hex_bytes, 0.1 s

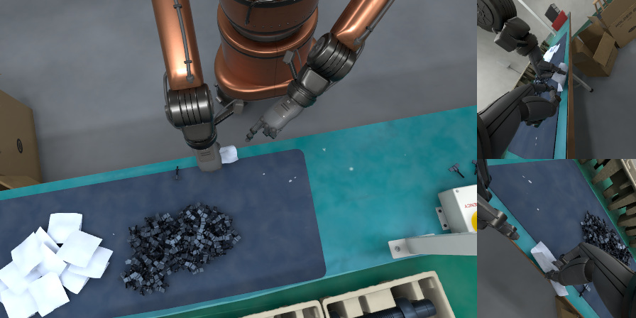R -100 688 220, -9 92 39, 14 40 -91, 0, tips 12 32 105, 18 42 105, 3 41 106, -11 38 102. L 29 673 270, -15 98 -13, 75 20 63, 0, tips 28 -65 79, 24 -92 102, 4 -34 54, -8 -31 49. Camera 707, -6 96 29, 100 6 0

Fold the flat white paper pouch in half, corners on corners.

8007F77FB7207F77F1FE9800800800800800800800800800800800800800800800800800800FFF800800800800800800800800800800800800
